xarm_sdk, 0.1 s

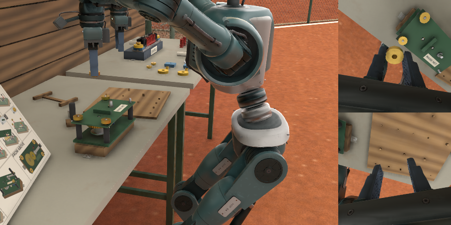R 426 -232 251, 0 -1 -100, 36 -93 0, 42. L 415 212 276, 0 0 -100, 27 -96 0, 28. Base. Camera 143 1269 559, 6 -93 -35, -100 -7 2
right.set_servo_cartesian([425.7, -231.6, 250.9, 179.8, 0.4, 21.2])
right.set_gripper_position(326)
left.set_servo_cartesian([414.7, 211.7, 275.7, 180.0, 0.0, 15.8])
left.set_gripper_position(217)
base.move(0.0, 0.0, 0.0)

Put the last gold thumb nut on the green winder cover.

right.set_servo_cartesian([433.9, -243.5, 252.9, 179.8, 0.4, 11.9])
left.set_servo_cartesian([409.0, 188.6, 278.0, 180.0, 0.0, 33.9])
left.set_gripper_position(147)
base.move(0.1, 0.1, 0.0)
